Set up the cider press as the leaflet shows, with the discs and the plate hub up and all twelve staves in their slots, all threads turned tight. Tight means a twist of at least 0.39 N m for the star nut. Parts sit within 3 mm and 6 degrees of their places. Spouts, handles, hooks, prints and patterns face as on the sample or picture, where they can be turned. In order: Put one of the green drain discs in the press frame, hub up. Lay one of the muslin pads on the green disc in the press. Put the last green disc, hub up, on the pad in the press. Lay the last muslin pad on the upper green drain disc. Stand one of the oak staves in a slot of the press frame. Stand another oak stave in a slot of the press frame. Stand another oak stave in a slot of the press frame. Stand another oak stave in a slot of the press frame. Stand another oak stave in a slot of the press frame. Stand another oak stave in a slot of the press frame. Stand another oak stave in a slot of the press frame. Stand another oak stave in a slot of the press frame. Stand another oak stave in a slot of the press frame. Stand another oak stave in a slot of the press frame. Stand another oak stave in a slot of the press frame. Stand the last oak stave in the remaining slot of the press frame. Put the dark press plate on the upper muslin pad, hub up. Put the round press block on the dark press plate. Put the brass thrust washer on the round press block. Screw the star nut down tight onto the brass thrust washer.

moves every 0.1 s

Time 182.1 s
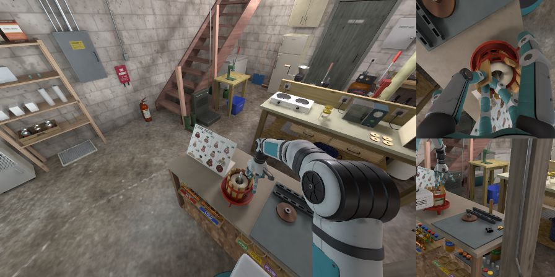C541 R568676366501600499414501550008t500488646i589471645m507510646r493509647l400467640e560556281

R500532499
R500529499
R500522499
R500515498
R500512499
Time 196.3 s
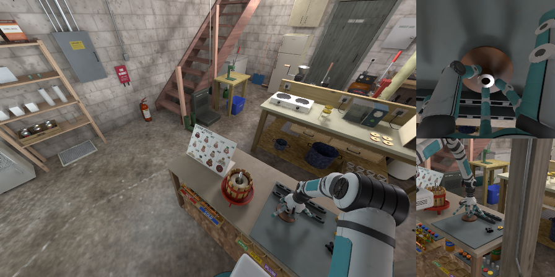C541 R626726339501600500500500600035t500475647i613464629m516521647r485521647l387463629e595580288

Rt500511500m493490500r507490500
R500499499t500502499m499498499r502498499
Rt500505496i497501503m497496496r503496496l503501503
R500500499500500501500t500510493i494502505m495493494r505494494l506502505
Rt500508495m496495496r503496496l506502505
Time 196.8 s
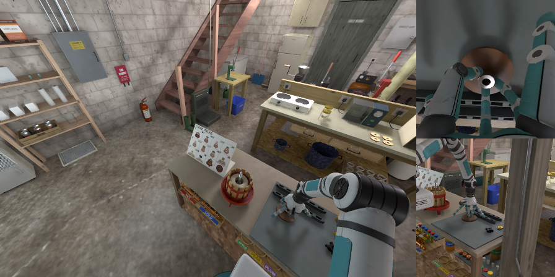C541 R626726339500600500500500600028t500478646i609465633m514518646r488517646l391464632e596581288

Rt500507497i494502505l506502505
Rt500506497i494502505l506502505
R500494499i494502505l506502505
R499487499i494502504r503496498l506502504
R494476501i494502504l506502504
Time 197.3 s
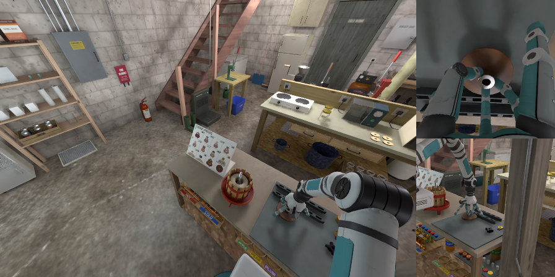C541 R626723339500600500500500600028t500478646i600468639m514519646r487518646l400467639e595579287

R488465505i495501503l506502504
R478456510i494502503l506502504
R469452513t500507496i495501503m496494497r503495498l505502503
R463452516t500508496i495501502m496493497r504494498
R461454517t500509495i496501502m495492496r504493497
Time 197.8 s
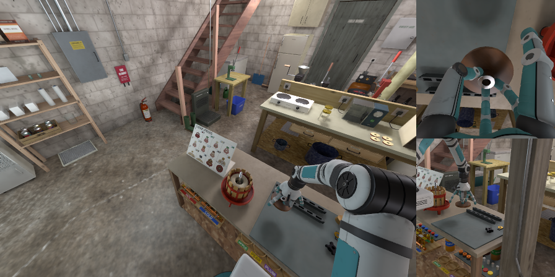C541 R611699347500600500500500600028t500479646i593470643m514519646r488518646l407470644e584564282

R461456518l502501501
R460457518i497501501
R459457518t500509496
R458457519
R457459519
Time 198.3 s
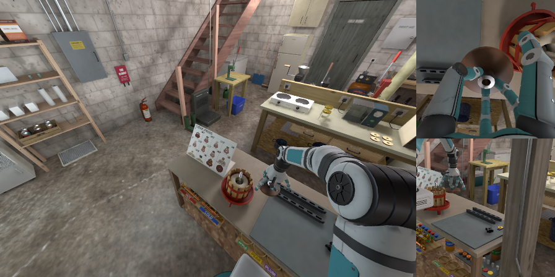C541 R588676358500600500500500600028t500479646i589471645m514519646r488517646l408470644e570554277

R457460519
R456461520
R455463520
R455468520
R456474520
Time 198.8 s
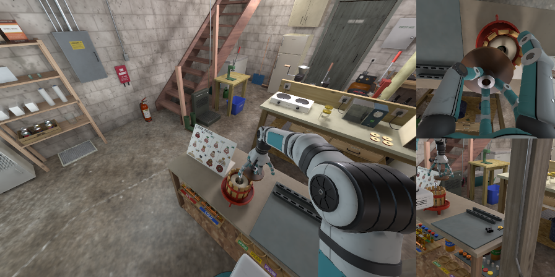C541 R564657369500600500500500600028t500479646i589471645m514519646r488517646l408470644e560552276

R463486516
R471499512
R481512508
R490521503
R496518500
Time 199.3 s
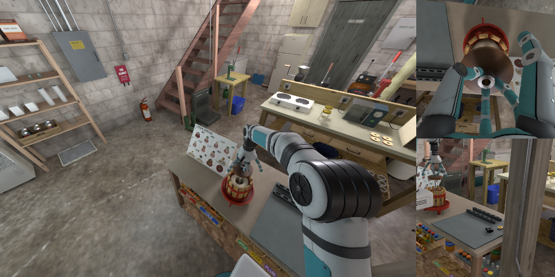C541 R553662375500600500500500600028t500479646i589471645m514519646r488517646l408470644e555556281

R499511499t500506498m497495498r503496498l502500501
hold
R500500498t500506497m497495497
hold
hold
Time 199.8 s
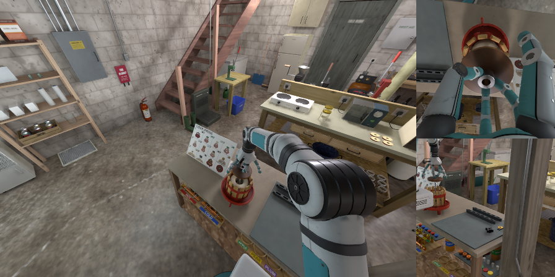C541 R552664375500600500500500600028t500478646i589471645m514519646r488518646l410470645e554557282

hold
R501503498
R502507498
R501509498
R500510498
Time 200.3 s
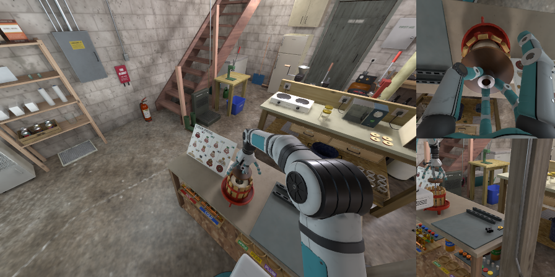C541 R553667375500600500500500600028t500478646i589471645m514519646r488518646l410470645e555558283

R500515498
R500520498
R501526498
R500529498
R500529499
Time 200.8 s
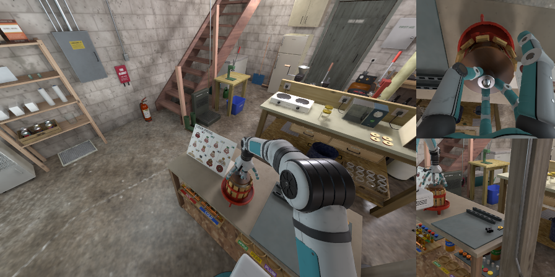C541 R553679375500600500500500600028t500478646i589471645m514519646r488518646l410470645e555563287

R500528499
R500522498
R500514498
R500506498
hold
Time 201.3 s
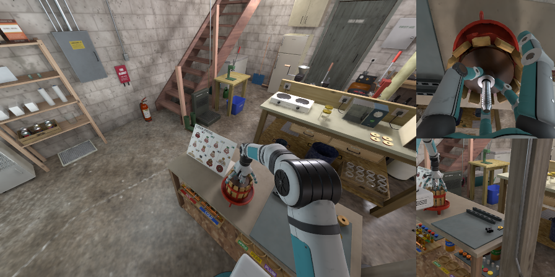C541 R553690375500600500500500600028t500478646i589471645m514519646r488518646l410470645e554568291

hold
Rt500505498m498496498r501497498
Rt500502499m499499499r500499499
Rt500499500m500501500r500501500
R500496499
R500487499t500499500m501501500r500501500
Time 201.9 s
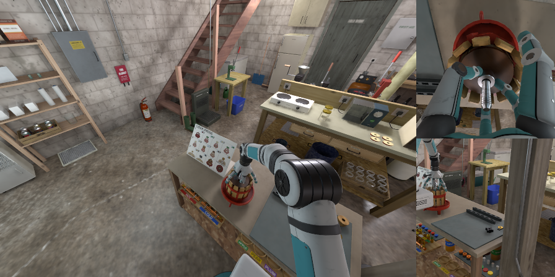C541 R553689375500600500500500600031t500477646i589471645m515520646r487519646l410470645e554568291

R501476498t500499500r499501500
R503463497t500497500i502500499m502502500r498503500l499500499
R505455496500500499500t500493500i510497495m504506500r495506500l490497494
R510458495t500490500i513496492m506509500r493509500l487496492
R517468493t500488500i516495490m507510500r492510500l485495490
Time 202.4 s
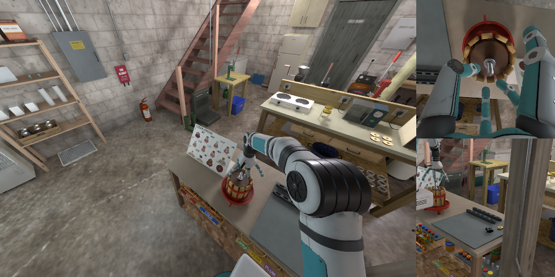C541 R556670374501600500500500600047t500468646i599468640m519526646r482525646l401467640e555559284

R525484491t500488500i514495490m508511500r492510500l487496491
R533498489t500488500i511496492m507510500r492510500l490497492
R543507485t500488500m507510500r493510500l493498494
R551512482t500489500i503499497m507509500r493510500
R556515480i501500499m504506500
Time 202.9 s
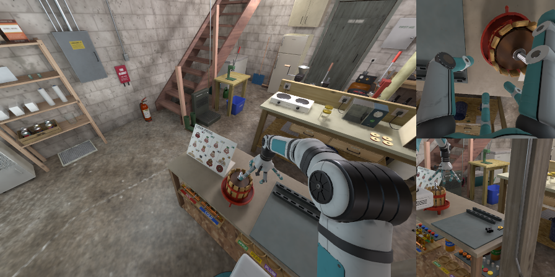C541 R578671367500600500500500600083t500450646i611464631m529540646r472539646l388464630e563556280

R557515480i501500499
R557515480i503499497l499500499
R557515480
R558515480501500499500
R558515480
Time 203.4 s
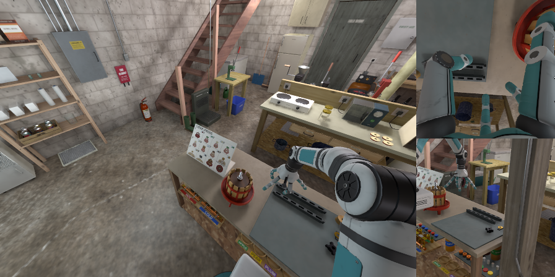C541 R609680356500600501500499600088t500448646i611464631m530542646r470542646l387463629e577558278

R558515480
R557515480
R557515481
R558515481
R558516480
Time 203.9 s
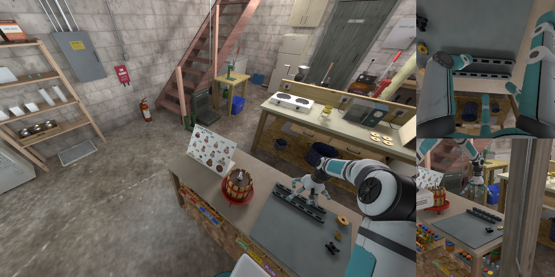C541 R641689346500600501500499600088t500448646i611464631m530542646r470542646l387463629e592565278

R557516480
R557517481
R557517481501500498500
R556518480
R556519480
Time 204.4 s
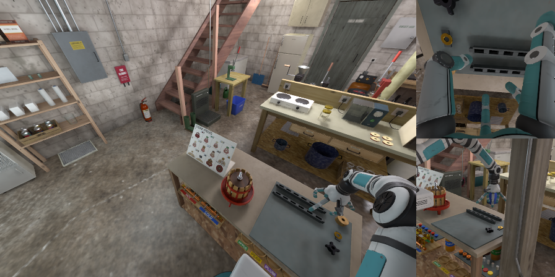C541 R668698337501600502499498600088t500448646i611464631m530542646r470542646l387463629e609577276

R556521481
R555522482
R552524482
R548526483
R536527487
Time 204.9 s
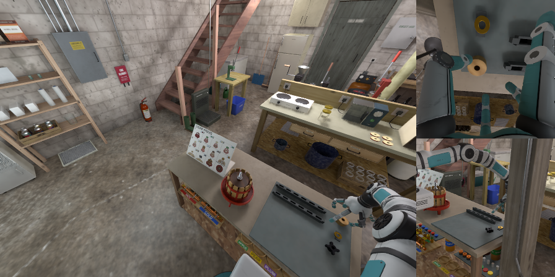C541 R699713327501600501499499600088t500448646i611464631m530542646r470542646l387463629e624601272

R523525492
R510518496
R502510498
R499503500
R499501500
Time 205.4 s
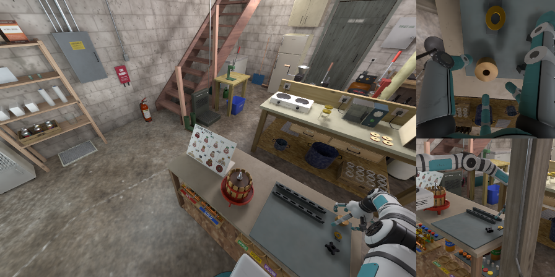C541 R703720326502600502499498600088t500448646i611464631m530542646r470542646l387463629e627613271

hold
hold
hold
R499504498t500503500i502500498m498497500r502497500
R498511498t500507500m496495500r504494500
R498515498t500510500m494492500r506492500
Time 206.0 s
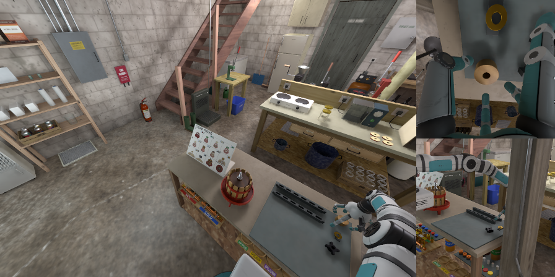C541 R703724325502600502500498600080t500452646i610464632m528539646r472539646l387463629e627615271

R499515499t500511500m493491500r507491500
R500511499t500511500i503499497m494491500r507491500
R499506499t500511500m494491500r507491500
R499501499t500511500m494491500r507491500
R499500499t500505500m494491500r506492500
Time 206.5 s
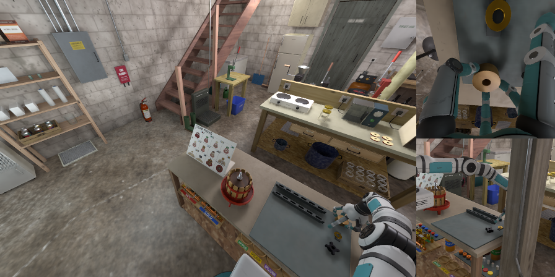C541 R703728325502600502500498600050t500468647i610465632m520528647r481527647l387463629e627620271

Rt500499500m501501500r502496500
Rt500503498i502499498m499499499r500499499l501500501
Rt500509497i500499500m497497498r502498498l504501503
Rt500512496i497501503m495494497r504495497l506502505
Ri494502505l506502505
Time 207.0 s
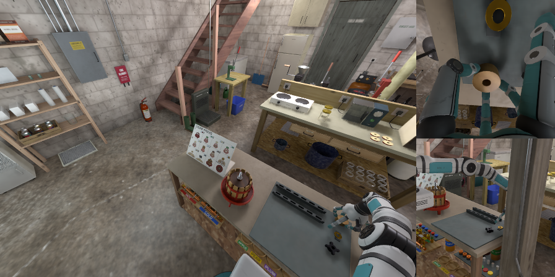C541 R703728325502600502500498600048t500469646i609465633m519528646r482526646l391465632e627620271

R499498499t500509497i492503506m496493497r504493497l506502505
R499494499t500508497i493502505l506502505
R498488500i494502505l506502504
R491479502i494502504l506502504
R481472505i493502504l506502504
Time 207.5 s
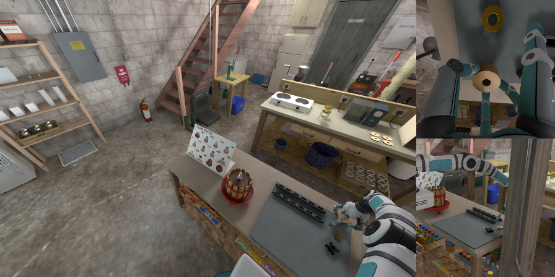C541 R701722326502600502499498600048t500469646i599468641m519527646r482526646l400467639e626614272

R468466509i497501502l507502504
R456466513i496501502l507502504
R449467515i496501502l507502504
R446469516i497501501l505502503
R445470517i497501501l504502502
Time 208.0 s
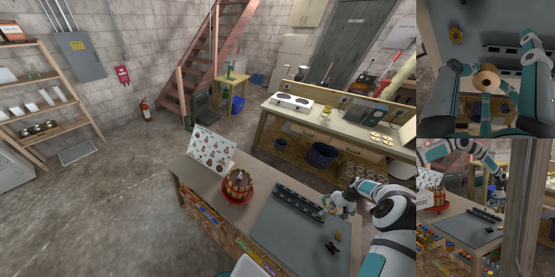C541 R676705334503600502500498600048t500469646i593470644m519527646r482526646l409470644e615586275

R444472517i497501501
R444473517
R444474517
R445474517
R445475517
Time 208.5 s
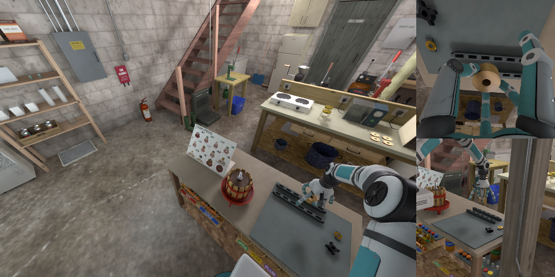C541 R646691344503600502500498600048t500469646i590471644m519527646r482526646l411471645e598568277

R444476516
R444476516
R444476517
R444476517
R444477517
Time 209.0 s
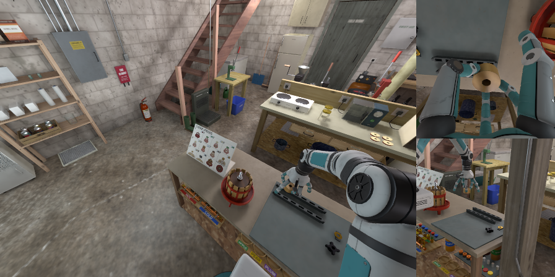C541 R615679354503600502500498600048t500469646i590471644m519527646r482526646l411471645e582558277

R444477517
R443477517
R443478517
R443479517
R443480517i499501501m497492498r504494498
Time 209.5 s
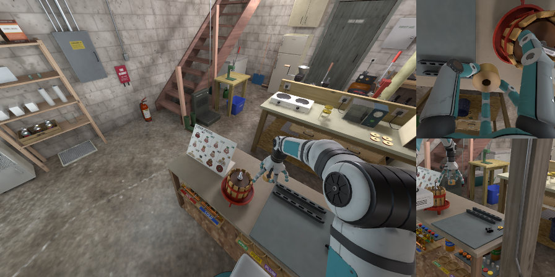C541 R584667365503600501500499600048t500469646i590471644m519527646r482526646l411471645e567553277

R443481517500500500500
R443483517
R446488515
R452494514
R465502510
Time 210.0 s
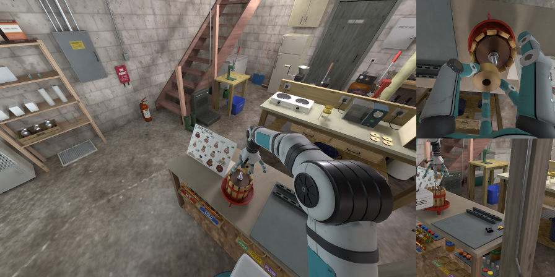C541 R556662374503600501500499600048t500469646i589471645m520527647r482526646l411471645e556555280

R478509506
R491510501
R498508499
R500504498
hold
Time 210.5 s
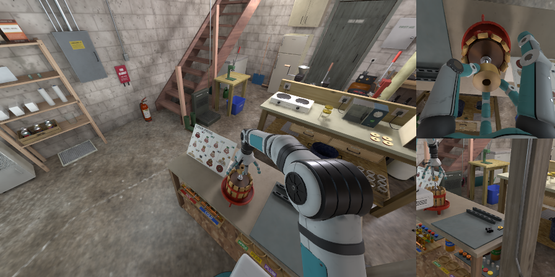C541 R552666375503600501500499600048t500469646i589471645m520527647r482526646l411471645e554558282

Rm495493497
hold
hold
R502502498
R503506498
R502508498
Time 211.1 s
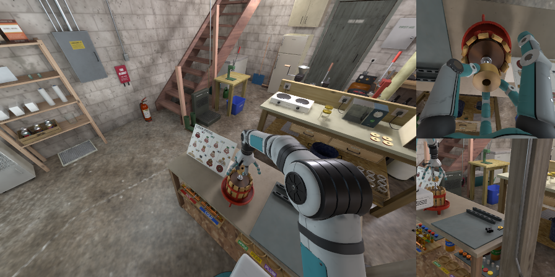C541 R553668375503600501500499600048t500469646i589471645m520527647r482526646l411471645e554558283

R501509499
R500512499
R500516498
R500521498
R500523498
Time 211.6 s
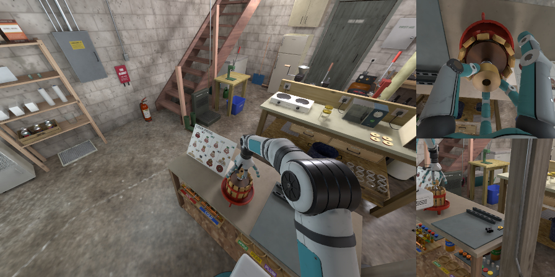C541 R553676375503600501500499600048t500469646i589471645m520527647r482526646l411471645e554561286

R500518498
R500512498
hold
R501500499
hold
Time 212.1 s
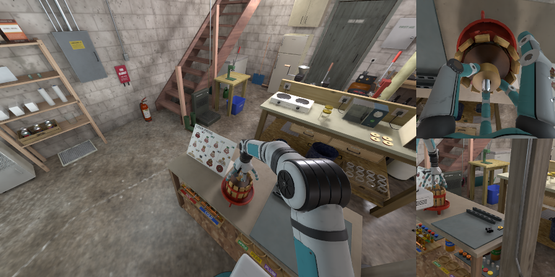C541 R553682375503600501500499600048t500469646i589471645m520527647r482526646l411471645e554564288

R500499498
Rr502493498
hold
hold
Rt500499501i504498498m501500501r498501501l496498499
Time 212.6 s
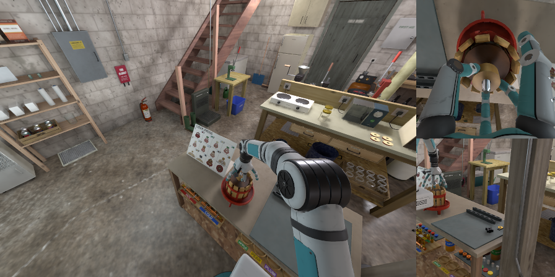C541 R553682375503600501500499600048t500469647i589471645m519527646r481526647l411471645e554564288

Rt500482505i512496493m510513504r488515505l488496494
Rt500459505i513495492m526535504r478530506l484495491
Rt500447499i513496492m527537502r474536501l483494488
Rt500462496i512496491m522530497r477533495l487496489
Rt500478495i511496491m513519495r484522494
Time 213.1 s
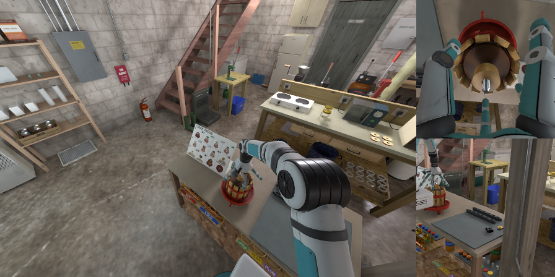C541 R553682375503600501500499600139t500419649i605466636m546563651r456560651l392465633e554564288

Rt500493498m507510496
Rt500497499
Rt500498499r499502499
Ri501500499
Rt500503500m500499500r501499500
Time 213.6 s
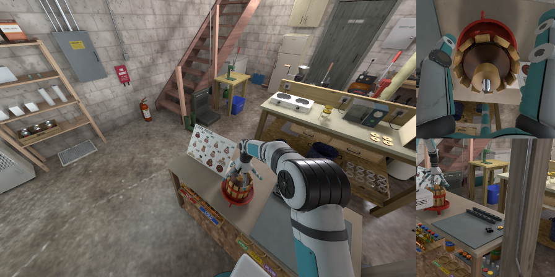C541 R553682375503600501500499600158t500410647i612463629m553572647r447572647l392465633e554564288

R500492499t500508500m498496500r503496500
R501485498t500511500m496494500r505494500
R506477496t500510499m494492499r506492499
R512474492500501501500t500508499m494492499r506492499
R526479486500503501500t500506500m494492500r506492500
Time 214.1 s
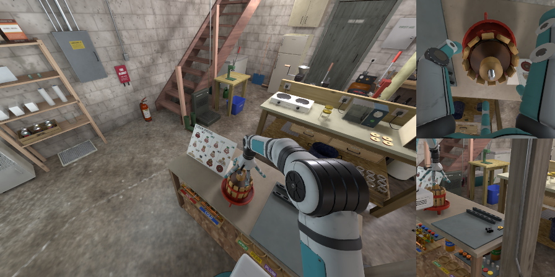C541 R557673373502600502501498600136t500425646i613463629m545562647r455562647l392465633e555559284

R539488480500504500500t500505500m494492500r506492500
R550499474500504500500t500505500m493491500r506491500
R555506471500504500500t500506500m493491500r507491500
R556512470500504500500t500507500m493491500r507490500
R556515471499504500500t500507500m493491500r507490500
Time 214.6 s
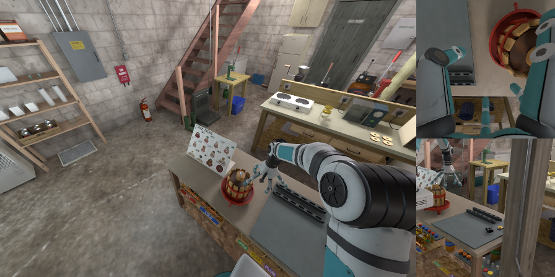C541 R581675361501600502508498600112t500433647i613463629m537551647r463551647l392465633e566553277

R555517471499504500500t500507500m493490500r507490500
R555518471500504500500t500508500m493490500r507490500
R555519471500505499500t500508500m493490500r507490499
R555519471500505499500t500508500m493490496r507490495
R555519471500504500500t500509500m493490492r507490491
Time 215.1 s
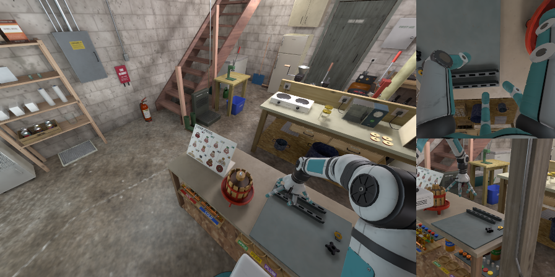C541 R614686344501600501517499599077t500445647i613463629m525535645r475534644l392465633e579555274

R555519471500504500500t500510500m493491489r506491489
R555520472500505500500t500511498m497496494r503496494
R554520472500505500500t500511494m498497494r502497495
R554521472500504499500t500511490m499498496
R554521471500504499500t500509491r501499498
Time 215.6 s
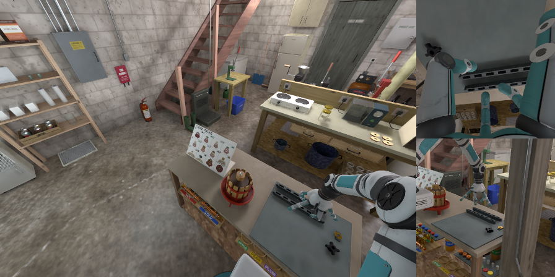C541 R641697330500600501524499597055t500461641i613463629m520527634r480527634l392465633e596562273

R554522472500504500500t500505495
R553524472500504500500t500503496
R552526472499504499500t500501501i499500501m499498500r501498499
R552528473499505499500t500498501i500500501m500500501r500500499
R549531475500505500500t500501499m499500500r501500500
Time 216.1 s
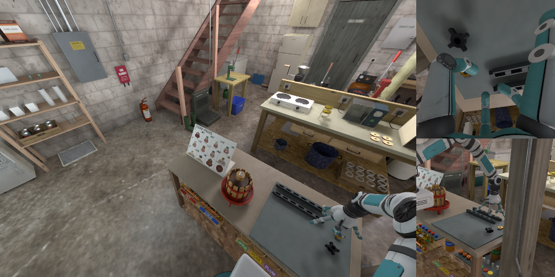C541 R672712314500600500533500595050t500465636i613463629m519526633r481526633l392465633e614576269

R545534477501504500500t500501498m500501500r500501500
R534534482t500502497
R521532488500501499500i501500499
R510523494
R503513498
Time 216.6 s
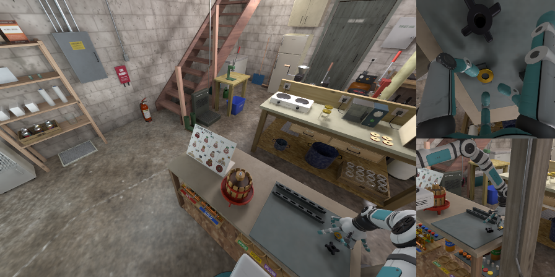C541 R685728307499600500535500594049t500468633i611464631m519526633r481526633l392465633e625594267

R500505500i502499498
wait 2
Ri501500499
hold
R499500499t500503499m498497499r502497499
R499503498t500505499m497496499r503496499
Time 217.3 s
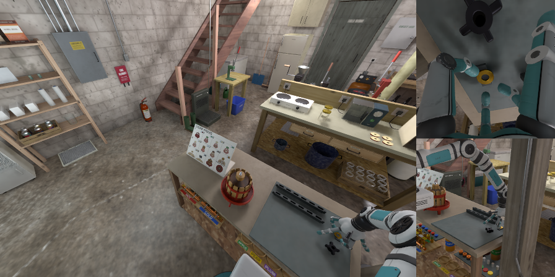C541 R685730308500600500535500594048t500468633i612464630m519526633r481526633l392465633e625595267

R500505498500501500500t500504500
R500506499m497496500r503496500
R500505499m497496500r503496500
Rt500501500m497496500r503496500
R500500499t500504500m497496500r503496500
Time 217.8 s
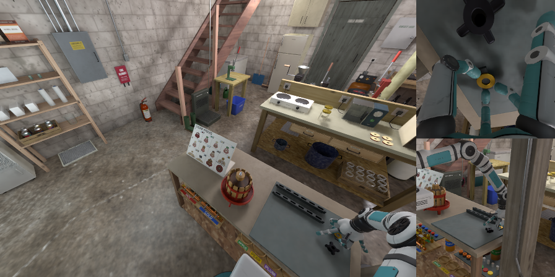C541 R685733307500600500536500593036t500472633i611464631m514520633r486520632l392465633e626597267

Rt500506500m497496500r503496500
Rm497496500r503496500
Rt500500499m501500500r503496500
Rt500501499m500498499r500499500
Rt500503497i500500499m498497497r501498498l497499497
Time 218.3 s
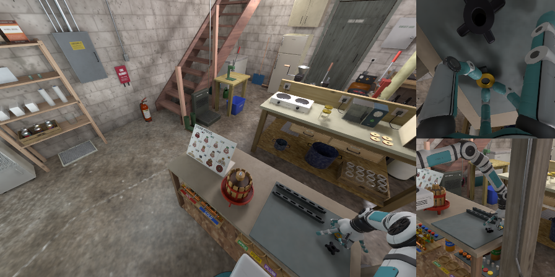C541 R686732307500600500536500593029t500475633i611464631m513518633r488516633l392465633e626597267

R499497499t500505498i497501503l500499500
R499493499i495502504l502500502
R496486501i495501504l503501503
R490478504i496501503l504501503
R480470509i494502504m498496498r502498498
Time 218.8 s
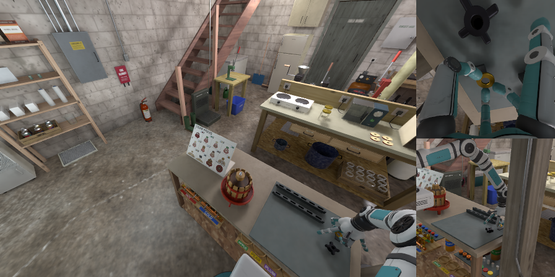C541 R684727308500600500536500593028t500476633i605466636m512518632r488517633l395466637e624592267

R466466516
R455465522i495502503
R450466525i495502503l499500499
R448468525t500504497i494502504r502497498l499500499
R447470525t500505497i493502504l499500500
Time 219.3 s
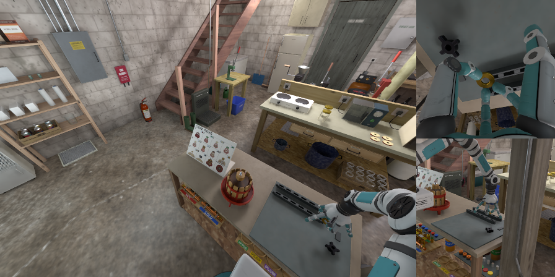C541 R661709320501600500536500593028t500476633i597469641m512518633r488517632l401468640e609573271

R447471526i494502503l499500499
R447472526
R446473526i496501502l501500500
R446473526l504501502
R446474526l505502503
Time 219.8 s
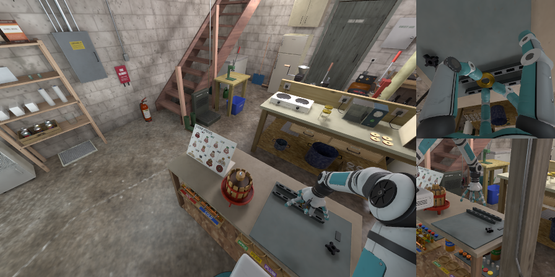C541 R632695335501600500536500593028t500476633i590471645m512518633r488517632l402468641e591560274

R446474526l506502503
R446475526
R446475526l504501502
R446475526l504501502
R446476527
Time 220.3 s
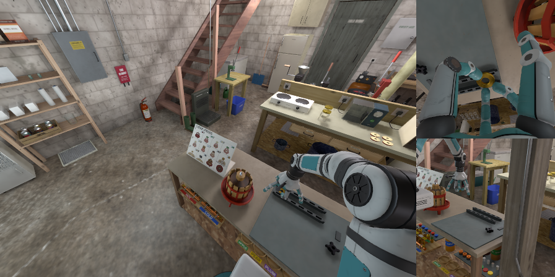C541 R602681350500600500536500593028t500476633i589471645m512518633r488517632l409470644e575554275

R445477526t500504497
R444478526t500505497
R444478527t500504497i501500499m499497498r502498498
R445480527500499500500m498496498l499500499
R446483526m499497498
